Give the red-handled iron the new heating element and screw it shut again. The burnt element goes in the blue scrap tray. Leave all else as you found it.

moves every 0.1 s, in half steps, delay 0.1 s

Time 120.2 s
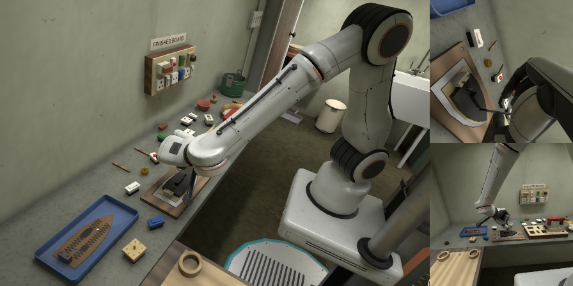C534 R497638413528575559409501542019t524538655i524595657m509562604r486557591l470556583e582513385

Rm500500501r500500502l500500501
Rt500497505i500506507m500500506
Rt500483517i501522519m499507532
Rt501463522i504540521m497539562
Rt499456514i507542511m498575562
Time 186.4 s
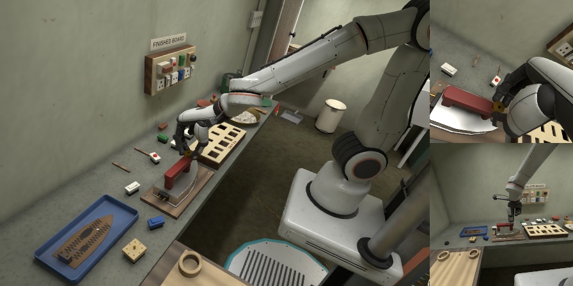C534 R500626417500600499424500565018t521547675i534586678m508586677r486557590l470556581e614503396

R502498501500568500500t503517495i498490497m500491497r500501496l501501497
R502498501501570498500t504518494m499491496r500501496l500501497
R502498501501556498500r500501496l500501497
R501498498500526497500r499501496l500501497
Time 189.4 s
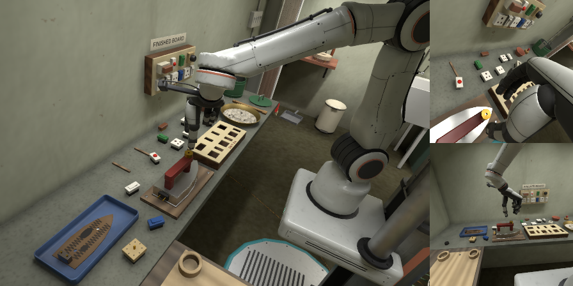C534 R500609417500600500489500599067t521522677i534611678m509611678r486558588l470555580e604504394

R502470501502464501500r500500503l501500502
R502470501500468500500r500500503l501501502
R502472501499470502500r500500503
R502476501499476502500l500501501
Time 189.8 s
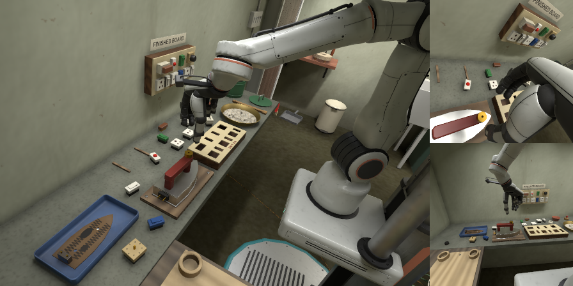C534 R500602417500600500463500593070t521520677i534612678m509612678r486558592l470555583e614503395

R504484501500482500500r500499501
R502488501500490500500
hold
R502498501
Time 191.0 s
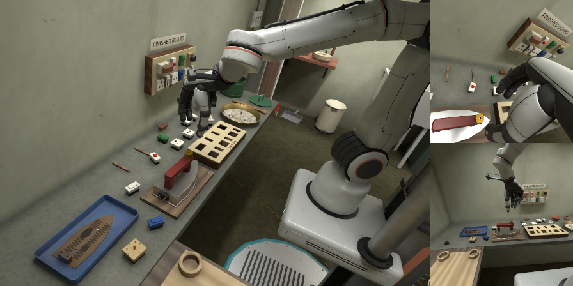C534 R500598417500600500450500587071t521520677i534612678m509612678r486557594l470555584e620503395

done
